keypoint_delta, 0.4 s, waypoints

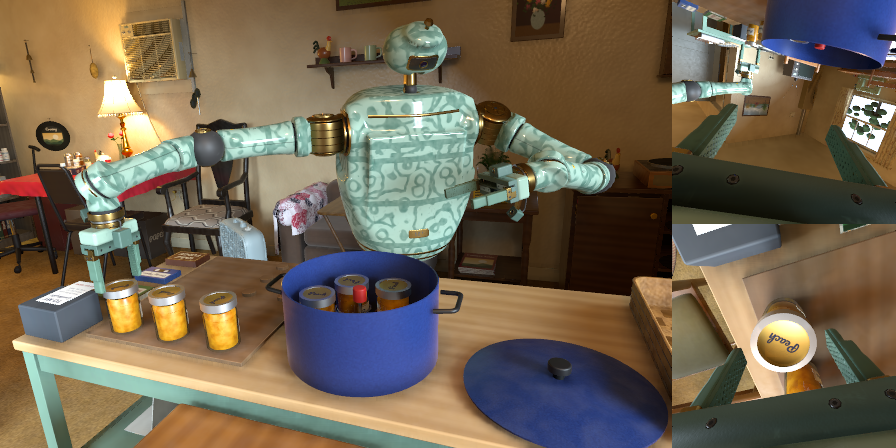R -487 374 937, -1 100 0, 40 0 92, 86. L 254 238 958, -95 17 -27, 28 -1 -96, 96. Base. Camera 1282, -1 28 96, 100 5 0

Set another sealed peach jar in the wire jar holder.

R500521500501499499499500500 L500500500501501500500500500 B500500500
